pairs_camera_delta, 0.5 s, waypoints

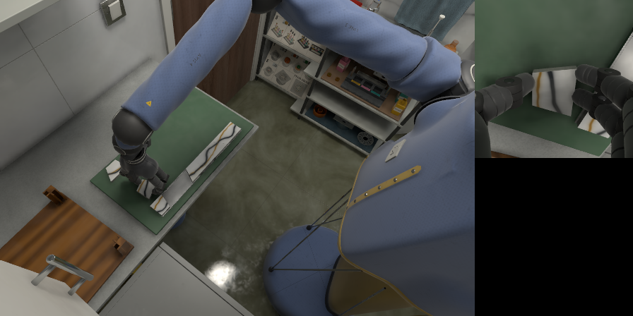R -296 83 1017, -7 49 87, 96 27 -7, 44, tips 0 -33 176, 15 33 178, -15 33 178. Base. Camera 985, 8 -49 -87

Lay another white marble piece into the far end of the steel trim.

position x=+54 y=+2 z=-22 rotation rx=-0.8 ry=+5.9 rz=+10.6 grip=-15 thumb thumb_x=+0 thumb_y=+18 thumb_z=-6 index index_x=+0 index_y=-15 index_z=-4 middle middle_x=+0 middle_y=-15 middle_z=-4 | base forward=+0 left=+0 turn_left=+0.0
